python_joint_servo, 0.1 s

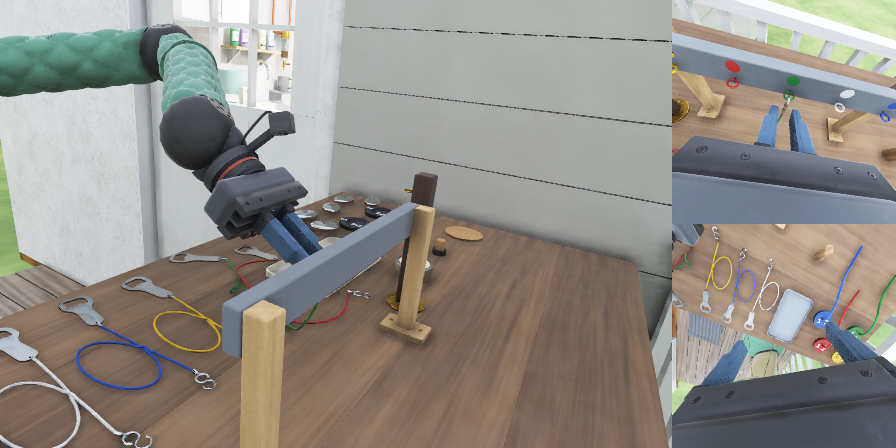R joints 150 64 -125 115 -60 99 -134, 592 -389 352, 0 0 -100, 0 -100 0, 110. L joints 102 12 -103 92 49 -43 68, 876 -268 146, 66 -51 -55, -61 -79 0, 17. Torso joints 557. Camera 827 -702 348, 15 93 -33, 99 -12 9
right.servo_j([2.616, 1.115, -2.178, 2.007, -1.050, 1.728, -2.344])
right.gripper.move(0.110)
left.servo_j([1.772, 0.202, -1.790, 1.607, 0.852, -0.756, 1.188])
left.gripper.move(0.017)
torso.move(0.557)

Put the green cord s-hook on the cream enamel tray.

left.servo_j([1.770, 0.187, -1.801, 1.580, 0.853, -0.739, 1.188])
